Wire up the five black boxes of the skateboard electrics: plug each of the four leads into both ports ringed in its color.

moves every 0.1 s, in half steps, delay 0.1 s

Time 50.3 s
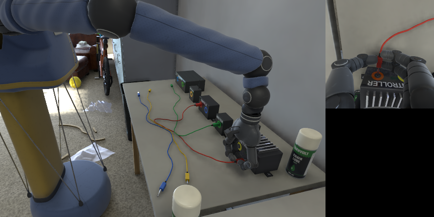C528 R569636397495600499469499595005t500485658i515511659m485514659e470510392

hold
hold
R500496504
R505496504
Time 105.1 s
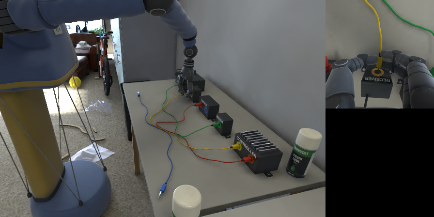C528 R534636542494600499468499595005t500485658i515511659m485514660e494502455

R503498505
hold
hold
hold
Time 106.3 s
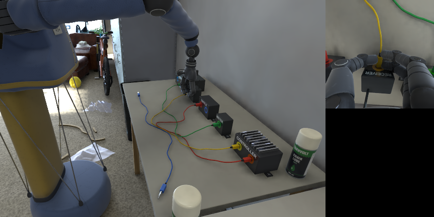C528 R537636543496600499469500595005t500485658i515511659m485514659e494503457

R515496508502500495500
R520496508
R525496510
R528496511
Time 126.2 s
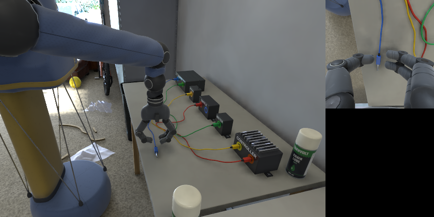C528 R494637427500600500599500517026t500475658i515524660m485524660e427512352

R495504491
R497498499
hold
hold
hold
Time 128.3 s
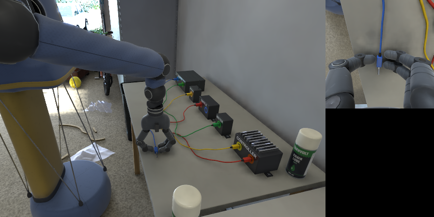C528 R494645425500600500599500516017t500480658i515519660m485519660e428515352

R496500502t500503500i500495500m500495500
Rt500503500i500495500m500495500
Rt500498500i500495500m500501500
Rt500502499i500498499m500497499
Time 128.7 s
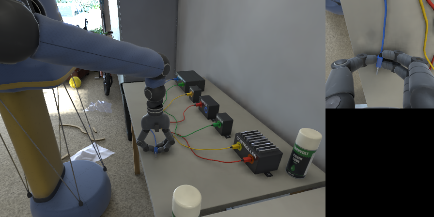C528 R494645425500600500599500516009t500483659i515514660m485514660e428515352

Rt500509495i500493496m500492496
Rt500516491i500488493m500486493
Rt500517490i500487492m500485492
Rt500517490i500487493
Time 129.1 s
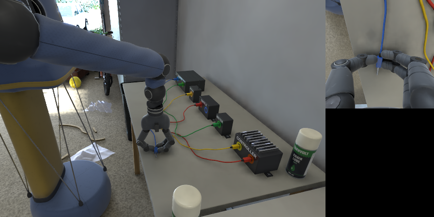C528 R494645425500600500599500516006t500484658i515511659m485514659e428515352

Rm500485492
Ri500487493
Rm500484492
R498498501
R498492501
R499486503
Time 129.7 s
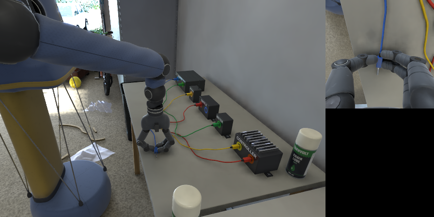C528 R494645425500600500599500516005t500485658i515511659m485514660e428515352

R503470510500496500500
R507456519500490500500
R515444530500482500500e518474513
R524440542500474500500
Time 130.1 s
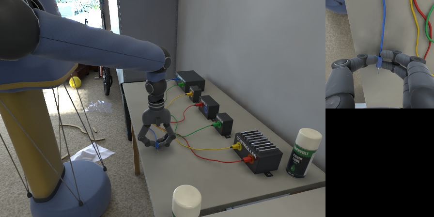C528 R496637428500600500597500523005t500485658i515511659m485513660e429512353

R533448555500464500500
R538464561498456501500
R543478566498452501500
R542490569500448500500e563484553
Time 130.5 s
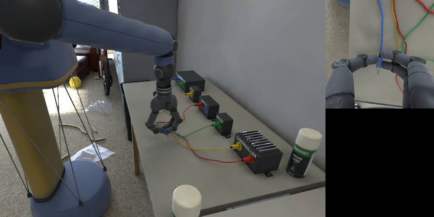C528 R505629440500600500586500551005t500485658i515511659m485513660e441507362

R542496569500446500500e561484554
R542498569500446500500e560490557
R543498570500444500500e560494559
R543498570502444499500e556496561
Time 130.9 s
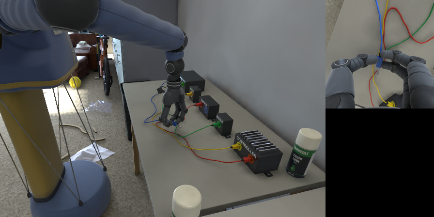C528 R514629455500600500558501581005t500485658i515511659m485513660e455504374

R543498570502446499500e550490558
R542498569499446498500
R543496570499444498500
R543498570500446500500
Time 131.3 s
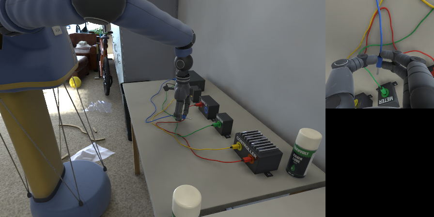C528 R523630467500600500526500597005t500485658i515511659m485513660e464501385

R542500569502448499500
R543502566501448497500e541494567
R538508561499456498500
R534514554500464500500
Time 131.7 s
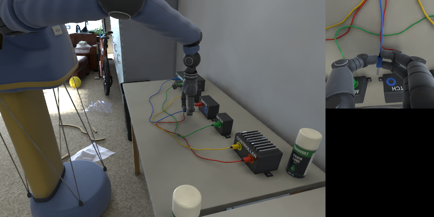C528 R533631481500600500487500599005t500485658i515511659m485513660e473500399

R529518544502474499500
R522520534501482497500
R515514524501490497500
R508508516499494498500
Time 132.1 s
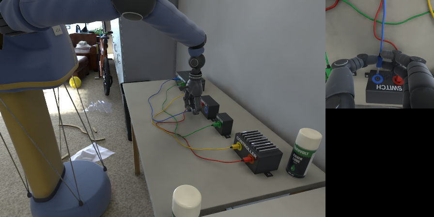C528 R539635490500600500470500595005t500485658i515511659m485513660e480501410

R504502507
hold
hold
hold
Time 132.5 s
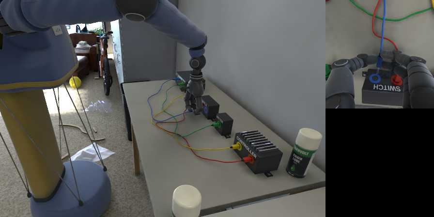C528 R540636491500600500468500595005t500485658i515511659m485513660e481502412

hold
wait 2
R503496501501500502500
R508496498499498503500
R513498498499498503500
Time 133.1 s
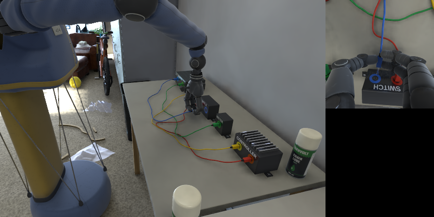C528 R541636491499600500468499595005t500485658i515511659m485513660e481502413

R514498502499500503500
R511498503
R509496504
R506496504
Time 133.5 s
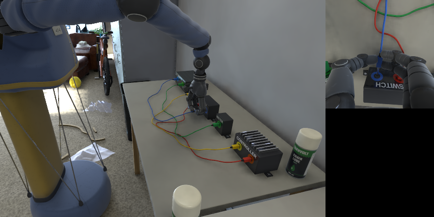C528 R544636491498600500468499595005t500485658i515511659m485513660e482503415

R504496503
hold
hold
R499498503
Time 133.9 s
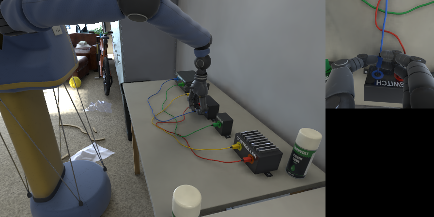C528 R545636491498600500468499595005t500485658i515511659m485513660e483503416

hold
hold
R502498504
R506498504
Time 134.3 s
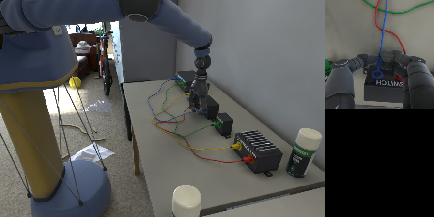C528 R545636491498600500468499595005t500484658i515511659m485513660e483503416

R509498504
R509496504
R510496506e507502514
R510498506e507498519
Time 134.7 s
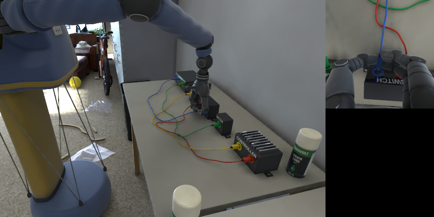C528 R547636491498600500468499595005t500484658i515511659m485513660e484503418

R510498506e507500519
R510498506e505510511
R513496507e506508512
R513498507
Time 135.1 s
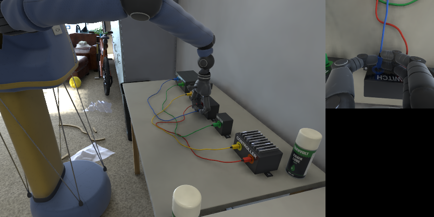C528 R549636492498600500468499595005t500484658i515511659m485513660e484503419

R515496508
R515496508
R517498507499498498500
R517498507499496498500
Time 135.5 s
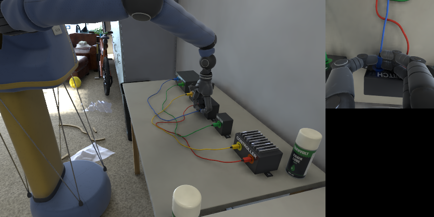C528 R551636493498600500467500595005t500484658i515511659m485513660e485503421

R518496509500494500500
R522496509
R526498511
R501500502
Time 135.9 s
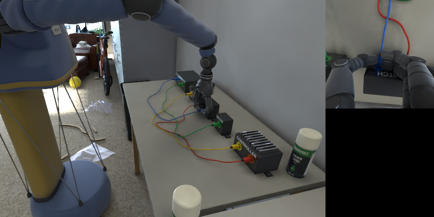C528 R551636493498600500465500594005t500484658i515511659m485513660e485503422

R499498503
hold
hold
hold
